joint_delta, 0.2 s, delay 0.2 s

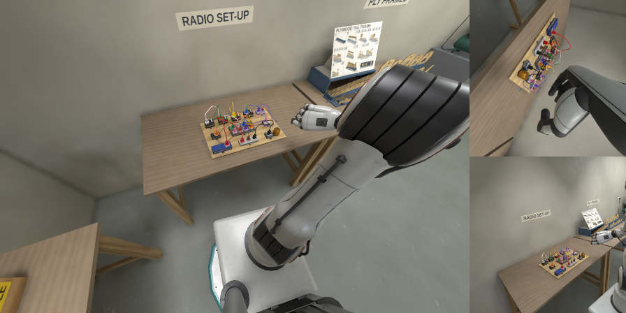R joints 61 12 118 -82 -78 -3, 521 -360 196, 83 -35 -44, 32 94 -14, 25, tips 24 35 154, 23 99 156, 9 62 105, -14 57 94, -30 55 84. Torso joints 508. Base. Camera 11 137 715, 57 -14 -81, -25 -97 0

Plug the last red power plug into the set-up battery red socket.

done
